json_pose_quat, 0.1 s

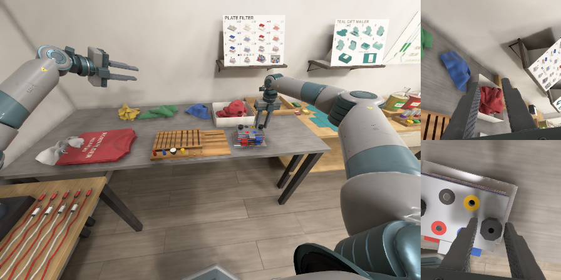R 699 -535 120, 0 1 -100, -23 -97 0, 42. L 906 91 416, 57 -74 -35, -3 -45 89, 34. Base. Head -18 41. Camera 137 -28 611, 72 -24 -66, -31 -95 0
{"right": {"position": [0.699, -0.535, 0.120], "rotation": [0.003, -0.993, 0.116, 0.000], "gripper": 0.042}, "left": {"position": [0.906, 0.091, 0.416], "rotation": [0.504, 0.809, 0.145, 0.264], "gripper": 0.034}, "base": [0.000, 0.000, 0.000], "head": [-0.319, 0.712]}

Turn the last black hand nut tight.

{"right": {"position": [0.699, -0.535, 0.121], "rotation": [0.002, -0.978, -0.209, -0.003]}}
